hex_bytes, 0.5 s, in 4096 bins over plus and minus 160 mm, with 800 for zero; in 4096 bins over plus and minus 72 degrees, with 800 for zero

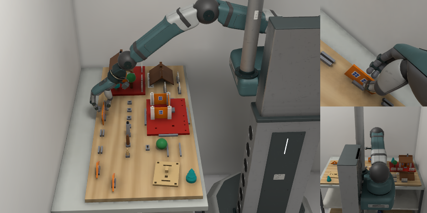R -242 1044 1413, 1 100 -4, -100 1 -4, 16, tips 15 31 124, 23 62 125, 7 62 125. Base. Camera 1118, 0 59 81, 100 1 0

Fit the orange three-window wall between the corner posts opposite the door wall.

7FF808821800800800EE58018458007FF7C47FD8007C0800800800800
